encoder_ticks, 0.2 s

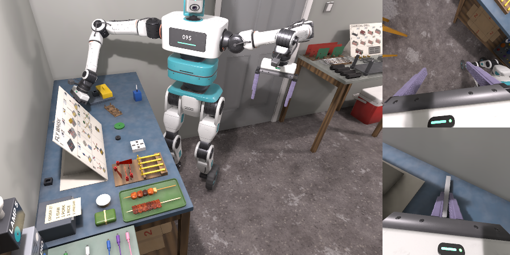R joints 82 76 -120 94 -150 37 90, 511 -555 26, 56 -31 -77, -48 -88 1, 15. L joints 6 109 6 104 111 -97 16, 350 471 325, 0 0 -100, 0 -100 0, 128. Torso joints 393. Base. Camera 1355 487 871, -75 -27 -60, -37 93 5
2976,2910,677,3114,341,2464,3068,15,2118,3288,2114,3236,3316,949,2227,128,393,0,0,2048

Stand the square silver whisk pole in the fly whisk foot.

3042,2948,691,3152,499,2550,2959,0,2117,3289,2114,3236,3317,950,2227,128,393,0,0,2048
